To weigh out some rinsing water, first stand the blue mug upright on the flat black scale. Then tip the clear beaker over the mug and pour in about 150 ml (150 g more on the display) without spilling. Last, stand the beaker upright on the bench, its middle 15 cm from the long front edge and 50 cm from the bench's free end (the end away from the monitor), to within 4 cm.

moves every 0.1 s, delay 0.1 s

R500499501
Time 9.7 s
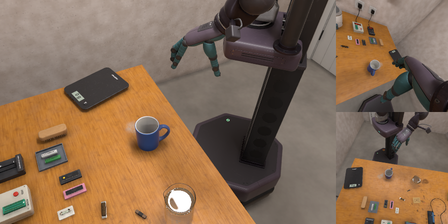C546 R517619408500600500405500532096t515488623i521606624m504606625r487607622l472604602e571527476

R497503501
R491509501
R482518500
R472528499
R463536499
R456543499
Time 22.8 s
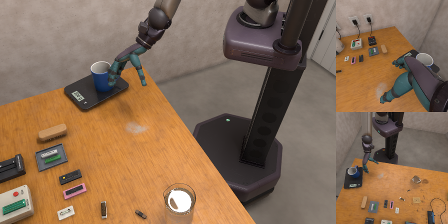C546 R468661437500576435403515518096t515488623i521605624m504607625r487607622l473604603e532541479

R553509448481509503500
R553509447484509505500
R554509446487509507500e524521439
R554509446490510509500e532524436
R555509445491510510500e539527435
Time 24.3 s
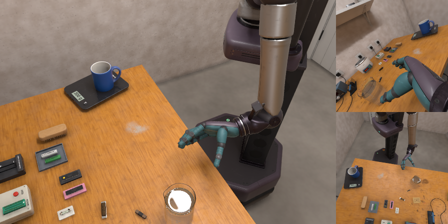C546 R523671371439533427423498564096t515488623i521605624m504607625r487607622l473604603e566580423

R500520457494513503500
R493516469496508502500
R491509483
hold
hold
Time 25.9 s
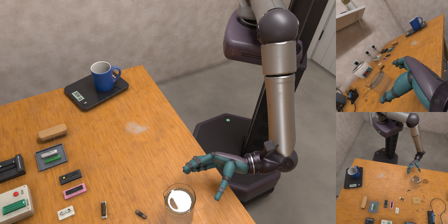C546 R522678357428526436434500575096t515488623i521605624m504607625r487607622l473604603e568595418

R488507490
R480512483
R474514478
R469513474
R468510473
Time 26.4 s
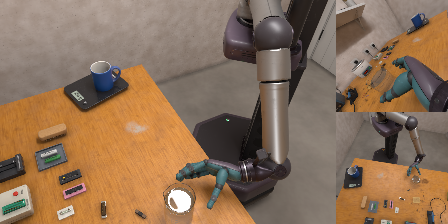C546 R515682350428526436434500575096t515488623i521605624m504607625r487607622l473604603e565603418

R471507475
R476504480
R485502487
R492500494
hold
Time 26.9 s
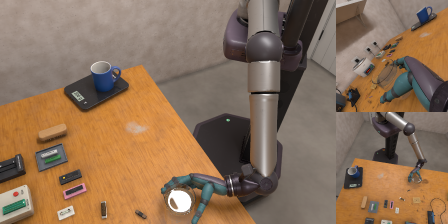C546 R506684343428526436434500575096t515488623i521605624m504607625r487607622l473604603e563612418

hold
hold
Rt500510502i500495501m500495500r500495500l500496502
hold
Rt500509501i500493501m500495500r500496500l500496502
Rt500505500i500495500m500495500r500496500l499495502
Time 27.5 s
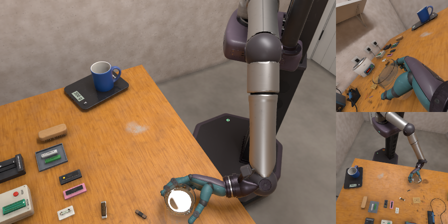C546 R506684343428526436434500575088t515497625i521599626m504602625r487602622l473597606e563612418

Rt500504500i500496500m500495500r500496500l499495502
Rt500505500i500497500m500495500r500496500l499494502
Rt500505500i500496500m500495500r500495500l500495501
Rt499500500i500496500m500495500r500495500l499500500
Ri500496500m500495500r500495500l499503499
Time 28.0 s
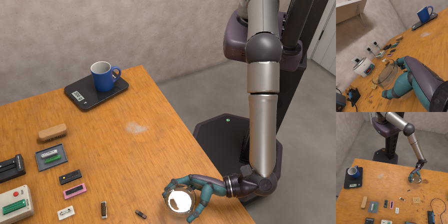C546 R506684343428526436434500575079t515499624i521592626m504594625r487595622l473587610e563612418

Ri500496500m500495500r500495500
Ri500496500m500495500r500495500
Ri500501500m500500499r500494500
Rt500515501i500495500m500498500r500496500
Rt501529500i499488500m500494500r500498500l500502499
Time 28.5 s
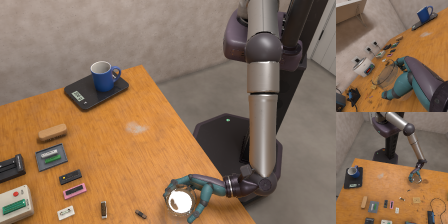C546 R506684343428526436434500575077t515498624i521590626m504591625r487589622l473588610e563612418

R500498501t502538497i499483499m500491499r500496500l500501500
R500494502m500490499
R500488502i500481499m500489499
R499477502t501534497m500488499r501494500
R498466504499501500500
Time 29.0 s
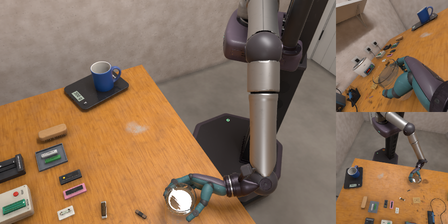C546 R506682343428526436434500575072t515503624i521590625m504591625r487590622l473589609e562610418

R495460510499502500500r501494500
R492457518499504500500e494457505
R486463530500505499500
R481470540500506499500
R476481550500507499500
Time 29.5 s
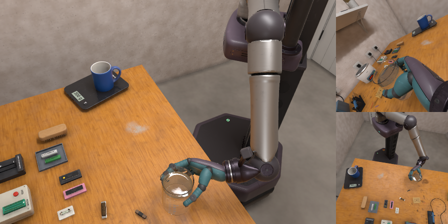C546 R503668350425526439437501578073t515503624i521590625m503591625r487590622l473589609e559593420

R472488557499508499500
R471493561499509499500
R470494562499510499500
R470495563500511499500
R470495563500512499500
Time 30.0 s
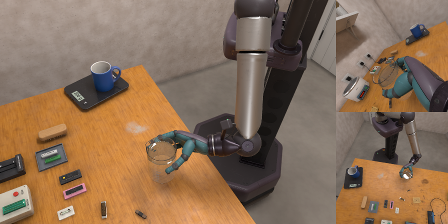C546 R491665373419527448446502584073t515503624i521590625m503591625r487590622l473589609e551581426

R470496563500512499500
R470496562499512499500e481483516
R470495562499512498500e481485516
R470495562499512498500e481485517
R470495563499513498500e480486518
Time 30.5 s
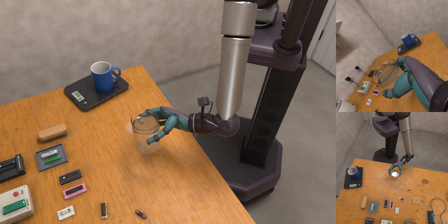C546 R479664397412528461460504592073t515503624i521590625m503591625r487590622l473589609e543574433

R470495563499513499500
R470495563499512499500
R470495562499512499500
R470495562499511499500
R470495562499511499500t501533497m501488499
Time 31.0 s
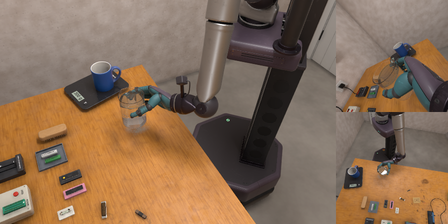C546 R467663421408529475475506597073t515503624i521590625m503591625r487590622l473589609e535569441

R470495562499511499500
R470496562499510499500
R470496561499509499500
R470497559499508499500
R472499552499507499500
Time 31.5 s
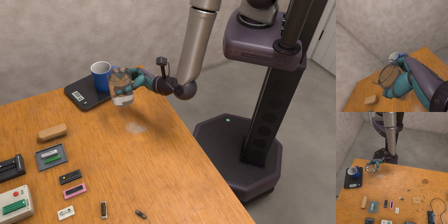C546 R455662445406530486488507599073t514503624i521590625m504591625r487590622l473589609e527566450

R475500544500506499500
R480500534500504500500t503536496r500496500
R485500525e493502506
R491500516
R496499508500501500500
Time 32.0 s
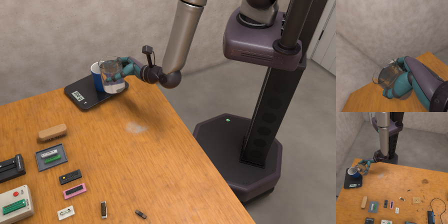C546 R447662459405530491493507599072t514503624i521590625m504591625r487591622l473589609e523566455

hold
hold
hold
hold
hold
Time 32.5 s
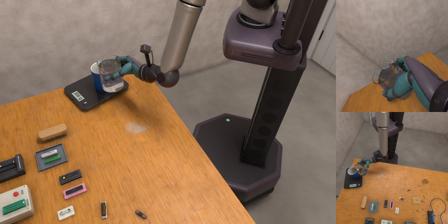C546 R447663460405530492494507600072t514503624i521590625m504591625r487591622l473589609e523566455

hold
R503498501
hold
hold
R502498500
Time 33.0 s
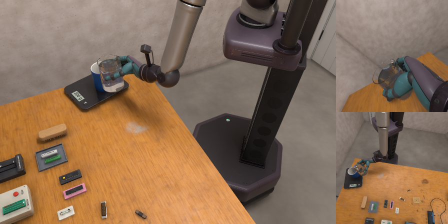C546 R447663460405530492494507600072t514503624i521590625m504591625r487591622l473589609e523566455

hold
hold
hold
hold
hold
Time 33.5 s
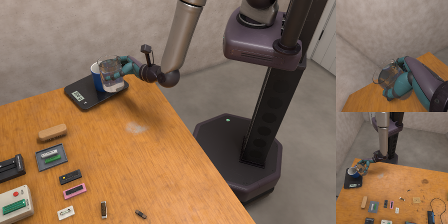C546 R447663459405530492494507600072t514503624i521590625m504591625r487591622l473589609e523566455

hold
hold
hold
R495489509485501486500
R489481516470502473500
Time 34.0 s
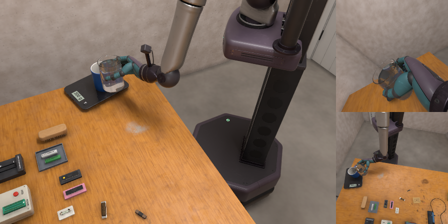C546 R447663460406532491494509599072t514503624i521590625m504591625r487591622l473589609e523565456

R488480518456502463500
R493486513452500463500
R497492504461498472500
R499494499473498482500
R499497497484498490500
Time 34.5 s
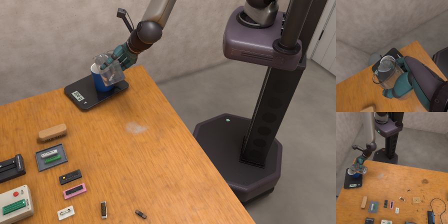C546 R444660464425558468510557581072t515504624i521590625m504591626r487591622l473589609e524545487

R500498499489499493500
R500500501491500494500
R501499502492500494500
R501498503492500494500
R501498502492500495500
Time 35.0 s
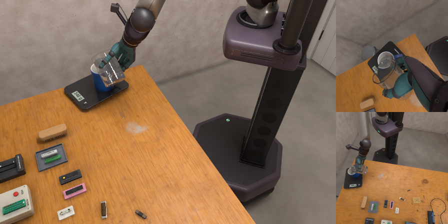C546 R444660463430560460515566573072t515504624i521591625m504592626r487591622l473589609e523544495

hold
R501498501497500498500
R501498500
hold
hold
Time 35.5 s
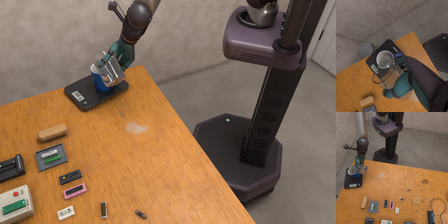C546 R444660463432560458517569570072t515504624i521591625m504592626r487591622l473589609e522544499

hold
hold
hold
hold
hold
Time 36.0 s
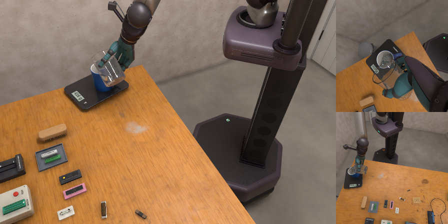C546 R444660463432560458517569570072t515504624i521591625m504592626r487591622l473589609e522544499

hold
hold
hold
hold
hold
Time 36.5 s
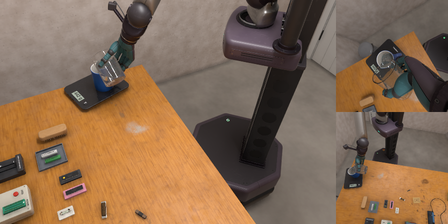C546 R444660463432560458517569570072t515504624i521591625m504592626r487591622l473589609e522544499

hold
hold
Rt501535496r501495500
hold
hold
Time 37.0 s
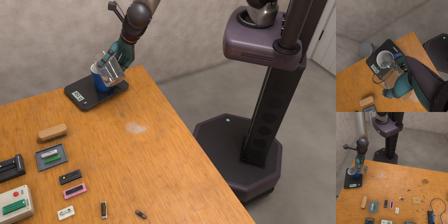C546 R444660463432560458517569570072t515504624i521591625m504592626r487591622l473589609e522544499

hold
hold
hold
R502498501500500501500
R503499500505500504500
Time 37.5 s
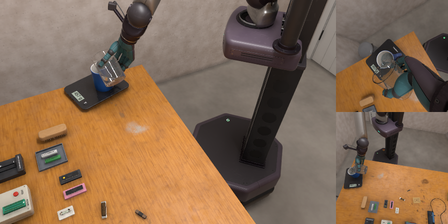C546 R444660463432560458517569570072t515504624i521591625m504592626r487591622l473589609e522544499

R503499499511500508500
R503497498515500511500
R503496498518500513500e508503455
R502495499518500514500
R502496500518500514500
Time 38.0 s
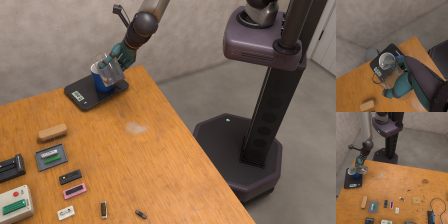C546 R444659463425558468509557582072t515504624i521590625m504591626r487591622l473589609e525545486

R502496500518500514500
R502495500518500514500
R503497498519500514500
R504501496519500514500
R506505492519500514500
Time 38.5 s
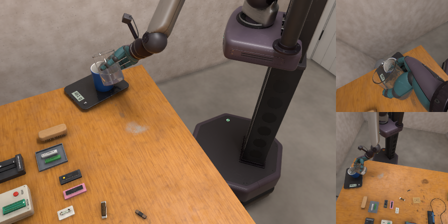C546 R444659463415549482500535594072t515504624i521590625m504591626r487591622l473589609e525550472

R508507491517500514500
R507506493513500510500
R505503496
R503500499503500503500
hold
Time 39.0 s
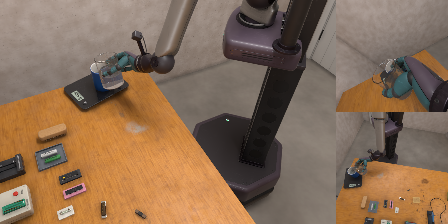C546 R446661461409541489497519598072t515504624i521590625m504591626r487591622l473589609e524558462

hold
hold
hold
hold
R506497494
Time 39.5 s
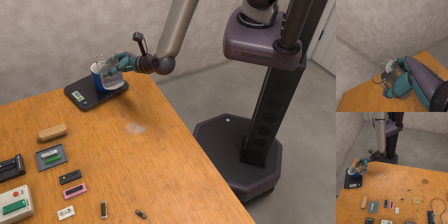C546 R446661461409540489497519598072t515504624i521590625m504591626r487591622l473589609e524558462

R511495487500499500500
R519494476501498501500
R525494467502497502500
R532497457503495502500
R537501450503494503500r500495500l501500500
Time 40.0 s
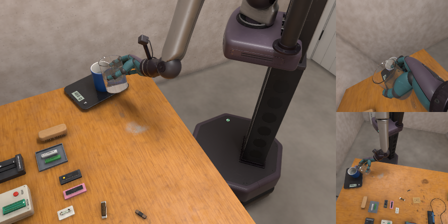C546 R452659452409540487494517598072t515504624i521590625m504591626r487591622l473589609e527558458

R540504445504492503500e520513468
R541507443504491504500
R542508442504491505500
R542509442504490505500
R542509442504490505500
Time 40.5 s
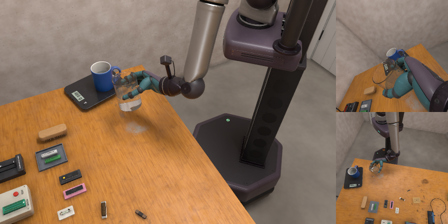C546 R467662429409536479482511598072t515504624i521590625m504591626r487591622l474589609e534563445

R541509442505490505500
R541509442504490505500
R541509441504491505500
R541509442503491504500
R539511445503492504500
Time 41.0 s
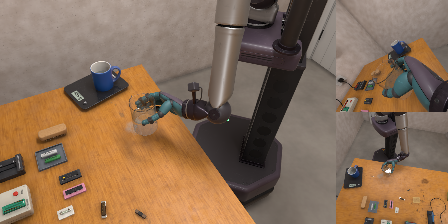C546 R482666406410532470469504595072t515504624i521590625m504591626r487591622l474589609e543573434

R534517453502494503500e523532475
R528523462502495503500e521535477
R519528475
R512529485
R506526493
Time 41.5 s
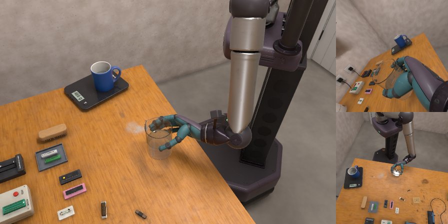C546 R492674391411529465464500593072t515504624i521590625m504591626r487591622l474589609e550585425

R502521498t502535496l499499500
R501516500
R501512501
R501509501l500498501
R501507501
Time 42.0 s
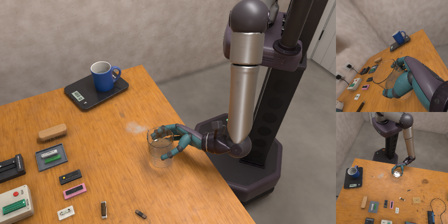C546 R493681390411529465463500593072t515504624i521590625m504591626r487591622l473589609e550592424

R501506501
R500505501l500501500
hold
hold
hold
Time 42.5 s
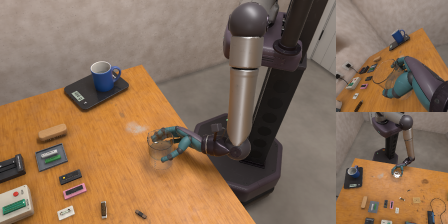C546 R493684390411529465463500593072t515504624i521590625m504591626r487591622l473589609e550594423

hold
R501499501
R501500500t501527498i500485500m500490499r500497500
Rt500509500i500495500m500497500r500499500
Rt500499500i500501500m500501500r500501500
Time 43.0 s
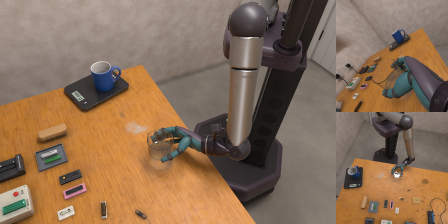C546 R493684390411529465463500593073t515503624i521591625m504592626r487591622l473589609e550594423

R501499501t500497500i500503500m500503500r500503500l500503499
Rt501496500i500505500m500505500r500505500l500504499
Rt501487499i500515499m500514500r500511500l500511495
Rt501486498i500512499m500512500l500509496
Rt500492499r501507500l499512494
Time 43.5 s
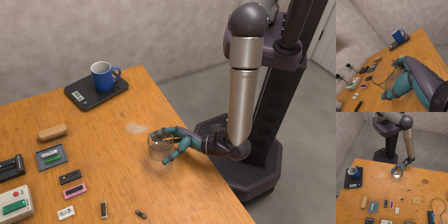C546 R493684390411529465463500593096t515489623i521605624m504605626r487602622l474596607e550594423

Rr501505500
hold
hold
hold
hold
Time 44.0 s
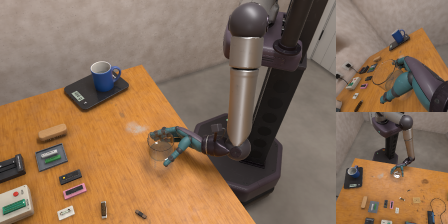C546 R493684390411529465463500593096t515487623i521606624m504606626r488607622l473602603e550594423

hold
hold
hold
R502499502
R507498504
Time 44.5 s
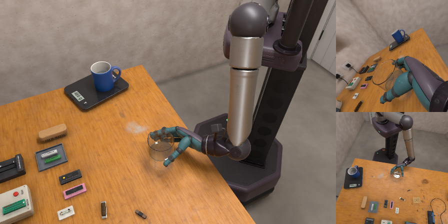C546 R493684390411529465463500593096t515487623i521606624m504606626r488607622l473602603e550594423

R515497507
R528495512
R540491517
R546480519
R547469520e520467503
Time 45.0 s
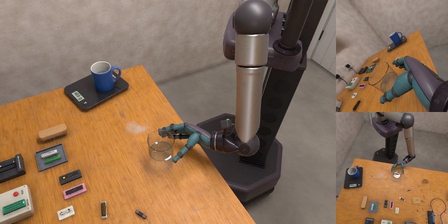C546 R503682394411529465463500593096t515487623i521606624m504606626r488607622l473602603e554590423

R541457517
R533452515
R524455511
R516464508
R509477505
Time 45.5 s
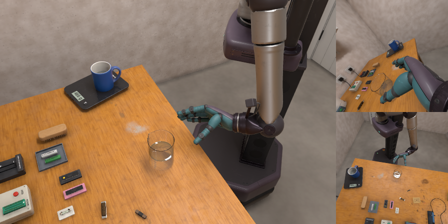C546 R516665399411530465463500593096t515487623i521606624m504606626r488607622l473602603e559574427

hold
hold
hold
hold
hold
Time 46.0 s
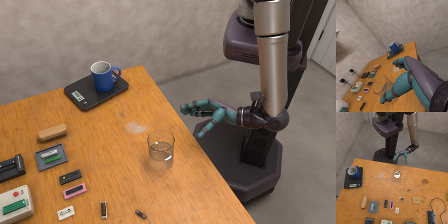C546 R517663400411529465463500593096t515487623i521606624m504606626r488607622l473602603e560572428

hold
hold
R499500501
hold
hold
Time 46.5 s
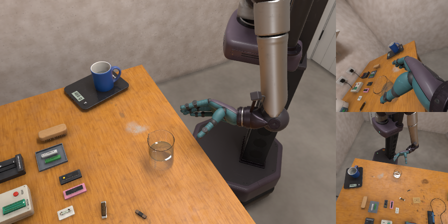C546 R517663400411529465463500593096t515487623i521606624m504606626r488607622l473602603e560572428

hold
hold
hold
hold
hold
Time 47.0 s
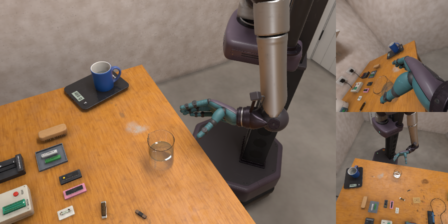C546 R517663400411529465463500593096t515487623i521606624m504606626r488607622l473602603e559572428

hold
hold
hold
hold
hold
